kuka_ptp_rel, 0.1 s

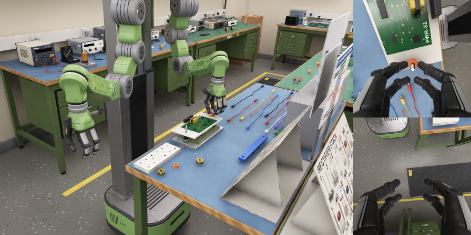R joints 70 -3 39 82 105 165 38, 219 -581 926, 0 0 -100, 100 -7 0, 49, tips 18 -33 147, 18 33 147, -18 32 146, -18 -32 147. L joints -22 -24 42 97 118 150 125, 366 81 882, 0 0 -100, -96 26 0, 19, tips 19 19 147, 18 -16 146, -18 -11 144, -18 12 144. Torso joints 760. Base. Camera 978 -1106 1472, -52 74 -43, 81 59 3

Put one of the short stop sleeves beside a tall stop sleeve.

R: GRIP(49.3)
L: PTP_REL {A1 0.03, A2 -1.62, A3 4.44, A4 -1.69, A5 -2.97, A6 3.36, A7 -3.01}
L: GRIP(29.6)
L: SET_thumb({thumb_x 0.0, thumb_y -1.2, thumb_z 0.0})
L: SET_middle({middle_x 0.0, middle_y -1.9, middle_z 0.6})
L: SET_ring({ring_x 0.0, ring_y 2.1, ring_z 0.0})
